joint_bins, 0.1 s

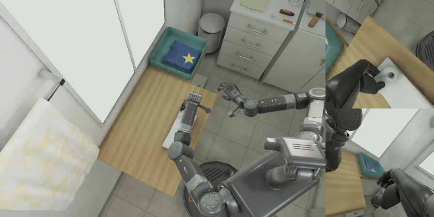R joints 47 60 -80 122 -11 -60 90, 475 -226 149, 47 1 -88, 88 1 47, 32, tips 15 23 124, 21 70 125, 4 70 125, -13 70 122, -27 73 109. L joints 53 -3 -61 55 34 -86 -15, 497 5 47, -14 58 -80, -45 69 57, 3, tips 15 -38 125, 21 -56 126, 4 -56 125, -13 -50 122, -28 -53 109. Torso joints 389. Base. Camera 87 341 1405, 36 -16 -92, -51 -86 -4

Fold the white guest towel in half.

128 128 128 128 128 128 128 85 128 128 128 128 128 128 128 128 128 128 128 128 128 128 128 129 125 126 123 126 129 128 0 128 128 128 128 128 128 128 128 128 128 128 128 128 128 128 128 128 128 128
